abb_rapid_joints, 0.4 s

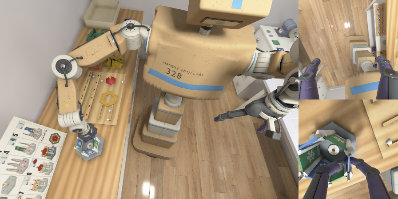R joints 77 49 -114 75 -57 2 -42, 376 -427 98, -3 2 -100, -94 34 4, 0, tips 0 -7 145, 0 7 146. L joints 147 24 -102 110 -83 52 -96, 294 183 533, 0 0 -100, 0 -100 0, 126, tips 0 75 146, 0 -74 147. Torso joints 661. Base. Camera 541 -114 972, -50 -5 -86, -23 97 8
T_ROB_R: MoveAbsJ [77.3,48.8,-113.6,75.1,-56.9,1.7,-41.9], vmax, fine, tool0;
T_ROB_R: g_MoveTo 0.0;
T_ROB_R: Set_thumb [0.0,-7.0,145.4];
T_ROB_R: Set_index [0.0,7.5,146.2];
T_ROB_L: MoveAbsJ [146.7,23.5,-102.2,110.2,-83.5,52.2,-95.9], vmax, fine, tool0;
T_ROB_L: g_MoveTo 126.1;
T_ROB_L: Set_thumb [0.0,74.6,146.0];
T_ROB_L: Set_index [0.0,-74.0,146.6];
Set_torso [661.3];
Set_base [0.0,0.0,0.0];

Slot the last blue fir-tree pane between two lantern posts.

T_ROB_R: MoveAbsJ [77.5,49.0,-113.5,75.4,-57.1,1.6,-41.8], vmax, fine, tool0;
T_ROB_R: g_MoveTo 2.7;
T_ROB_R: Set_thumb [0.0,-10.4,145.6];
T_ROB_R: Set_index [0.0,10.9,146.4];
T_ROB_L: MoveAbsJ [146.7,23.5,-102.3,110.2,-83.5,52.2,-96.0], vmax, fine, tool0;
Set_base [-0.2,-0.2,0.0];
